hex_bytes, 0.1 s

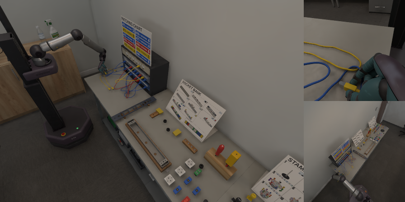R -486 1047 1486, 54 75 -38, -74 20 -64, 2, tips 15 34 124, 16 58 125, 7 44 68, -10 40 60, -21 40 55. Base. Camera 1842, 2 70 71, 100 -2 0

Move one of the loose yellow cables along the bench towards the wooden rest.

800800800800800800FFF8008008008008008008018017E980180C7F67FB80D7E6800800800
